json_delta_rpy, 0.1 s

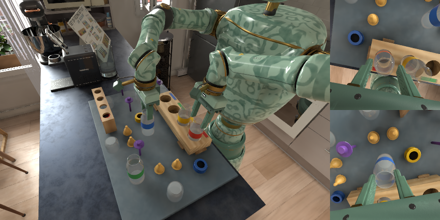R 539 3 135, 0 0 -100, 0 -100 0, 37. L 393 120 145, 19 0 -98, -1 -100 0, 50. Base. Camera 696 418 572, -35 -63 -69, -89 46 3

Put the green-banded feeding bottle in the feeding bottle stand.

{"right": {"position": {"x": -14.4, "y": -13.2, "z": 11.3}, "grip": 0.23}, "left": {"position": {"x": 12.6, "y": 2.1, "z": 14.8}}}
